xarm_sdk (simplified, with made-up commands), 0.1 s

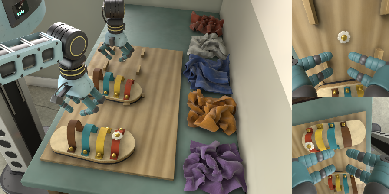R 343 -239 141, 0 -1 -100, -98 18 0, 20, tips 19 -18 109, 19 18 109, -19 18 109, -19 -18 109. L 352 155 41, 0 -1 -100, 99 -14 0, 28, tips 18 22 109, 19 -22 109, -19 -22 109, -19 22 109. Base. Camera 569 -697 663, -7 72 -69, 99 14 4
right.set_servo_cartesian([343.4, -238.7, 140.6, -179.8, -0.6, -100.2])
right.set_gripper_position(150)
right.move_thumb(18.6, -18.0, 108.8)
right.move_index(18.6, 18.0, 109.0)
right.move_middle(-18.6, 17.9, 108.8)
right.move_ring(-18.6, -18.0, 108.8)
left.set_servo_cartesian([352.3, 155.1, 40.6, -179.9, 0.5, 81.8])
left.set_gripper_position(211)
left.move_thumb(18.5, 21.9, 109.3)
left.move_index(18.6, -22.0, 109.3)
left.move_middle(-18.6, -21.8, 109.3)
left.move_ring(-18.6, 22.1, 109.0)
base.move(0.0, 0.0, 0.0)

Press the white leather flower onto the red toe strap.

right.set_servo_cartesian([343.5, -239.0, 140.4, -179.8, -0.6, -100.2])
right.move_index(18.6, 17.6, 108.8)
right.move_middle(-18.6, 17.1, 108.8)
right.move_ring(-18.6, -17.2, 108.8)
left.set_servo_cartesian([369.3, 204.1, 33.1, -180.3, -0.1, 73.3])
left.set_gripper_position(214)
left.move_thumb(18.5, 22.0, 109.3)
left.move_index(18.6, -22.4, 109.1)
left.move_middle(-18.6, -21.9, 109.2)
left.move_ring(-18.6, 21.6, 108.8)
